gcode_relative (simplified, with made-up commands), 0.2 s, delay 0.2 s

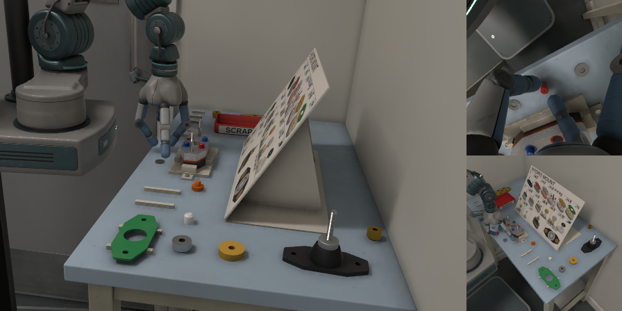R 288 88 32, 0 0 -100, 99 15 0, 21, tips 0 -20 157, 124 0 138, 0 20 157, -124 0 138. Base. Camera 395 -987 430, 6 93 -37, 100 -3 7

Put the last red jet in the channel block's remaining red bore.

G91 G1 X-0.4 Y-0.4 Z-1.1 A0.0 B0.0 C0.0 S20.6
